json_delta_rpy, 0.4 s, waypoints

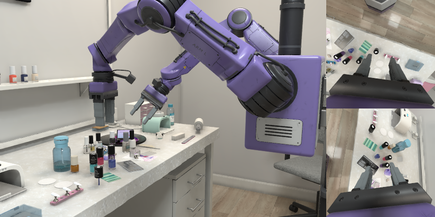R 588 -58 195, 39 55 -74, 80 21 57, 50. L 559 192 226, -1 0 -100, -15 99 0, 50. Camera -66 995 423, 46 -88 -16, -89 -46 0

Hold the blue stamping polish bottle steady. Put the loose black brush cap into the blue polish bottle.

{"right": {"position": {"x": 10.2, "y": 29.3, "z": -31.5}, "rotation": {"roll": 20.1, "pitch": 9.3, "yaw": -24.3}}, "left": {"position": {"x": 22.3, "y": -6.5, "z": -55.0}, "rotation": {"roll": 0.1, "pitch": -0.3, "yaw": 4.7}}}
